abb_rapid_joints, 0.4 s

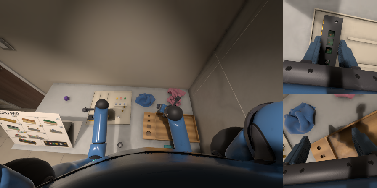R joints -6 -23 140 -8 -88 -145, 384 -214 162, 49 -9 -87, -47 -86 -18, 94. L joints -4 -1 101 -29 -97 -98, 442 296 53, 7 48 -87, 99 -13 0, 41. Torso joints 708. Base. Camera 99 -10 840, 53 -7 -84, -14 -99 0
T_ROB_R: MoveAbsJ [-6.1,-22.5,139.7,-7.9,-88.1,-144.6], vmax, fine, tool0;
T_ROB_R: g_MoveTo 94.0;
T_ROB_L: MoveAbsJ [-4.4,-1.3,101.5,-29.2,-97.3,-97.7], vmax, fine, tool0;
T_ROB_L: g_MoveTo 41.1;
Set_torso [708.2];
Set_base [0.0,0.0,0.0];

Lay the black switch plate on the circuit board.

T_ROB_L: MoveAbsJ [-4.7,-1.3,101.1,-29.2,-97.0,-97.2], vmax, fine, tool0;
T_ROB_L: g_MoveTo 31.2;
Set_base [0.0,0.1,0.0];
